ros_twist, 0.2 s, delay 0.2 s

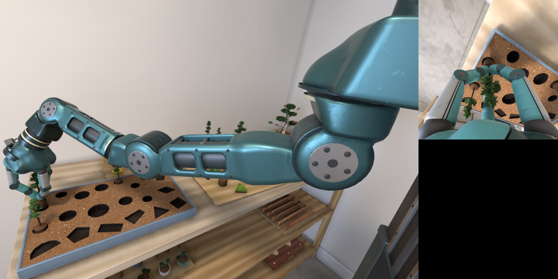R 704 204 85, 9 1 -100, -41 -91 -4, 0, tips 0 -6 152, 9 5 152, -7 4 152. Base. Camera 94 365 477, 46 -81 -37, -84 -53 10

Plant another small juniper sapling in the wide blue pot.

twist: {linear: {x: -0.001, y: 0.003, z: -0.039}, angular: {x: 0.00, y: 0.00, z: 0.00}}
gripper: {position: 0.000}
thumb: {thumb_x: 0.000, thumb_y: 0.000, thumb_z: 0.000}
index: {index_x: 0.000, index_y: 0.000, index_z: 0.000}
middle: {middle_x: 0.000, middle_y: 0.000, middle_z: 0.000}
cmd_vel: {linear: {x: 0.000, y: 0.000}, angular: {z: 0.00}}
